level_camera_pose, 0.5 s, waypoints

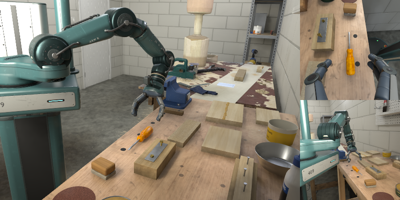R -2 329 783, -26 79 -55, -90 0 43, 81, tips 0 -49 122, 10 47 123, -10 47 123. Camera 417, 1 33 94, 100 -3 0
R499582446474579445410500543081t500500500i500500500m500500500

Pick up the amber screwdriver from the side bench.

R500588446474579444410501543057t500511500i500488500m500488500
